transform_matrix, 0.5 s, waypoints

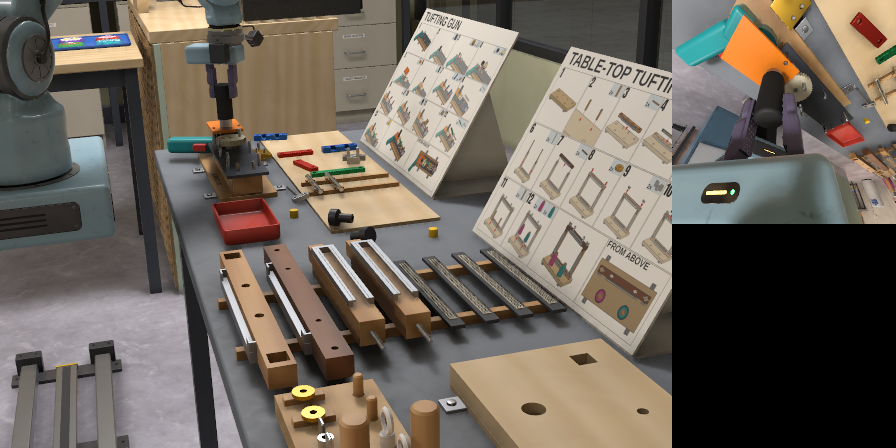R 424 299 899, 1 0 -100, 84 -55 1, 28. Base. Camera 177 -1373 1218, 24 91 -33, 96 -27 -4
matrix: 0.549 0.836 0.009 0.424 0.836 -0.549 0.004 0.299 0.008 0.006 -1.000 0.899; gripper: 0.028
base: 0.000 0.000 0.000

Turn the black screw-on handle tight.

matrix: 0.971 0.240 0.010 0.415 0.240 -0.971 -0.004 0.294 0.009 0.006 -1.000 0.898; gripper: 0.019
